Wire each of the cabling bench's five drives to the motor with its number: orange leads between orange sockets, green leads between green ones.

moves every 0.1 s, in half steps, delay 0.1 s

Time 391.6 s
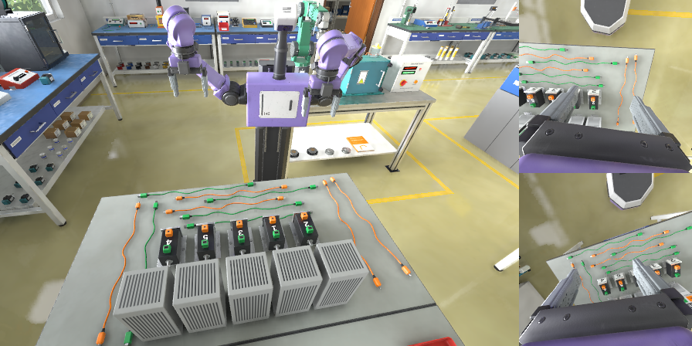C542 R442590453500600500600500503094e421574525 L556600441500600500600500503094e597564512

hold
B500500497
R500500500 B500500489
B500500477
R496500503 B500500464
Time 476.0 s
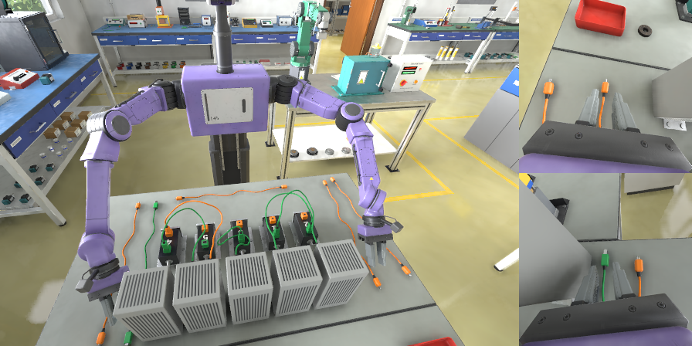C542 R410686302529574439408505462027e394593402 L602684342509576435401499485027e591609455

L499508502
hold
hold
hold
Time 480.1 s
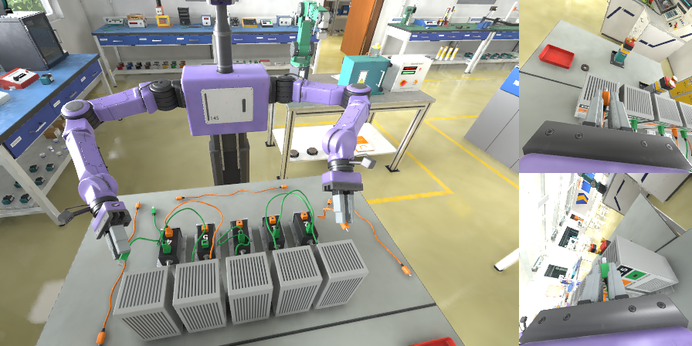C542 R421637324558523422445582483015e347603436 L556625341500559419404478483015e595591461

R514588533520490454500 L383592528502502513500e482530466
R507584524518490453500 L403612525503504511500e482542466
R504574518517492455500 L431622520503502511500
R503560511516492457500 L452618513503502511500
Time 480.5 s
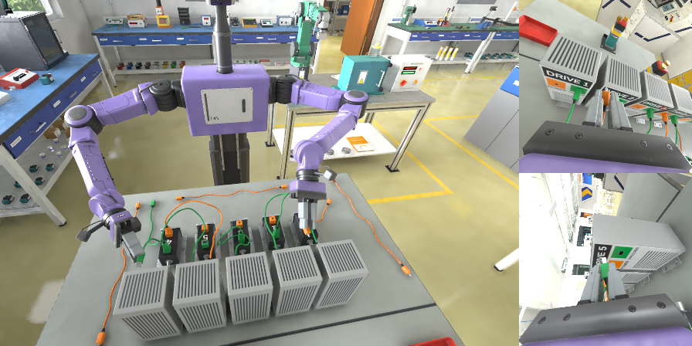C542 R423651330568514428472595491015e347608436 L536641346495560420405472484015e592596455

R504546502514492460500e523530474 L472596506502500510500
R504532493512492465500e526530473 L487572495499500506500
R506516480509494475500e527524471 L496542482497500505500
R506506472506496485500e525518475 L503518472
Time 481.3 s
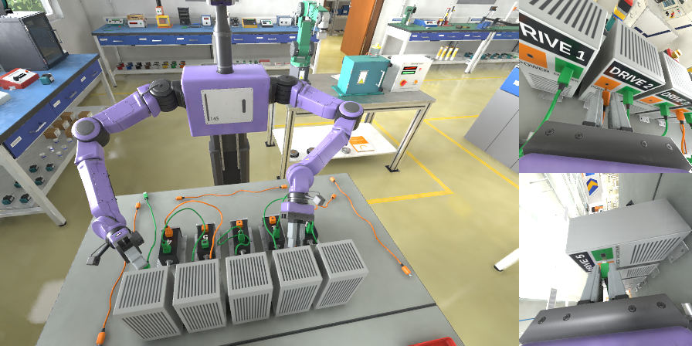C542 R425660326575500434500600500015e355615428 L531659343491560420407466484015e588605450

hold
hold
hold
R501500494 L502500496
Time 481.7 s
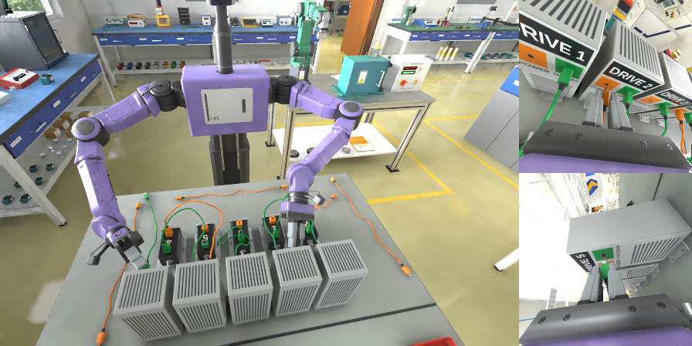C542 R425660326575500434500600500015e355615428 L531659343492559420407466485015e588605450

R501498489 L503500490
R502500483 L503500486
R502502483 L502502483
R503504481500502500500 L503504481497498501500
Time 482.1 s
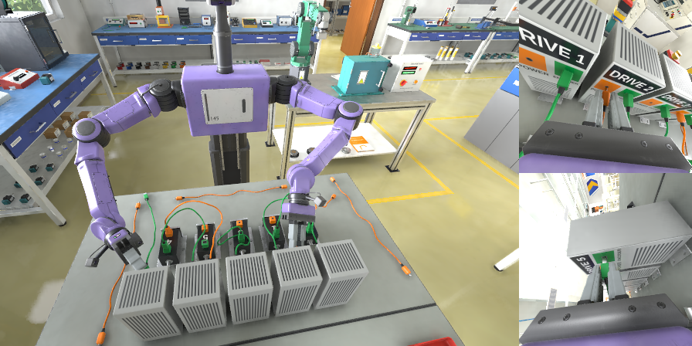C542 R425660324575500434500600500015e356615427 L532659341492559420407466484015e587605449

R503504481 L503504481
R504504484 L503504481
hold
hold
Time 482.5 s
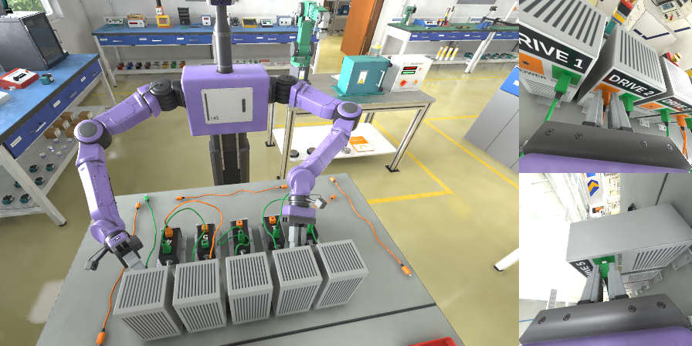C542 R425660322574500433500600500015e358616425 L532659339492558419407466484015e586605447

hold
hold
R502506483500502500500 L503506486498500499500
R504508475500504500500 L504508480
R504508475 L504508480
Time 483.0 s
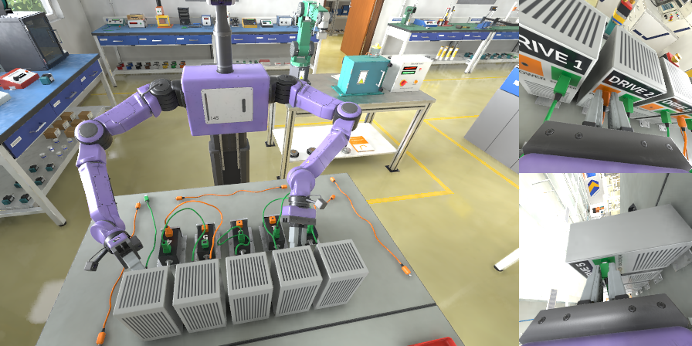C542 R425660321574499433500600499015e358616424 L532659339492558419407466485015e586605447

R505508478
L504510480
hold
hold
R501506489502502501500 L500506491
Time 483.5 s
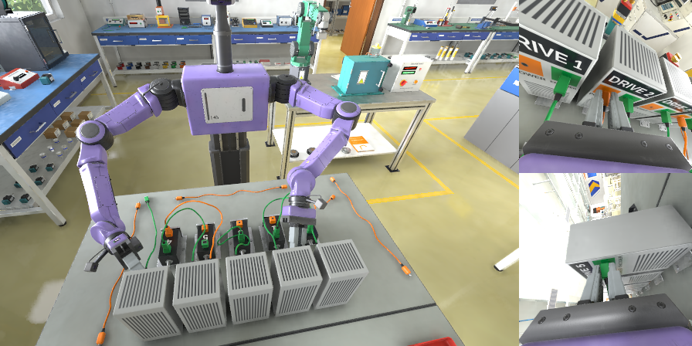C542 R425660321574499433500600499015e359617423 L532659339492558419407466485015e585605447

R500504500 L500504500502500501500
R499504502502500501500 L501504503
hold
R499504502 L501504503
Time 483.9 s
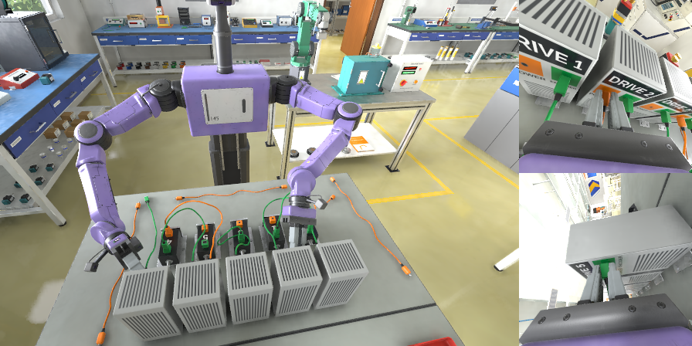C542 R425660321574499433500600499015e358616424 L532659339491558419407465485015e586604447

hold
hold
R499504502502500501512 L501504503503500499512
hold
hold
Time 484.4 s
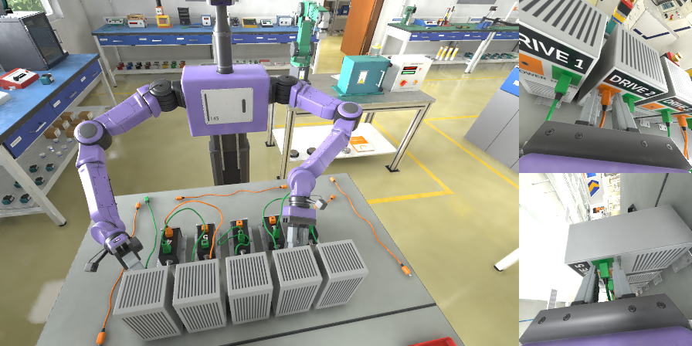C542 R425660321574500433500600499027e358616424 L532659339492559420407466485027e586605448

R500498500
hold
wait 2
R481500519 L502484522e512502516
R463498535502502501500 L503464542497498501500
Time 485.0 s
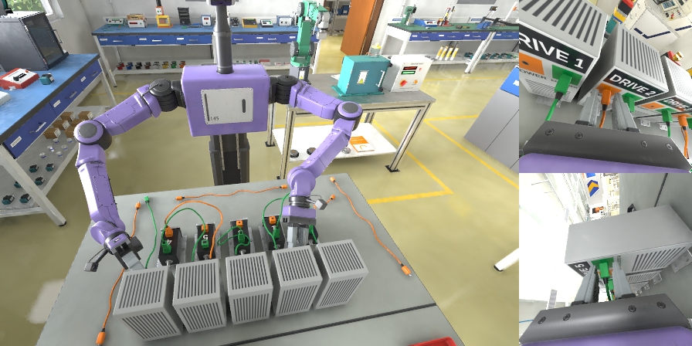C542 R425660321574500433500600500027e358616424 L532659339492559420407466484027e586604448

R456494536510512510500 L506438553492486502500
R464486524518522521500 L506418553486474506500
R476468512529528527500 L512394550478462511500
R484450505537530529500 L518380551475454516500e516488525
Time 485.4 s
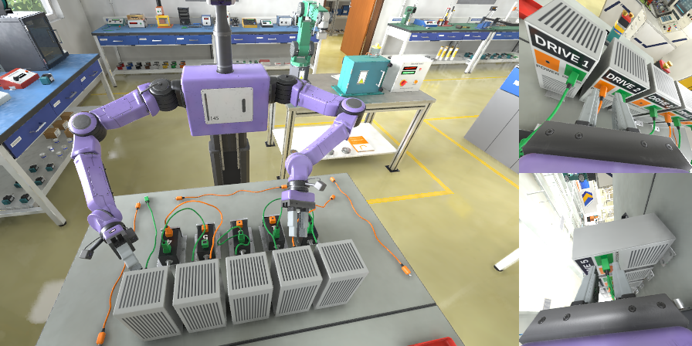C542 R418659326568510427493599507027e351612431 L533648348498555416410463478027e591603453

R490430506542528527500 L528372553474450523500e517486527
R495414513547528523500 L537378563479448527500e517482527
R499404527549530519500e485462519 L549394569484446530500e516480525
R501404541549536515500 L555416575491446529500
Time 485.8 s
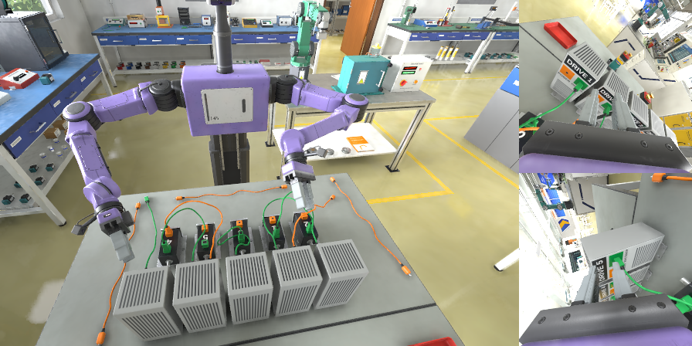C542 R417646328551539423482592535027e346606439 L538627358517544412426447459027e594600458

R501414557547540514500 L563444577500446530500
R500428572545542513500 L569468580505448530500
R498446589544544512500 L570490582510448528500
R494464601541546513500 L569508587515448528500
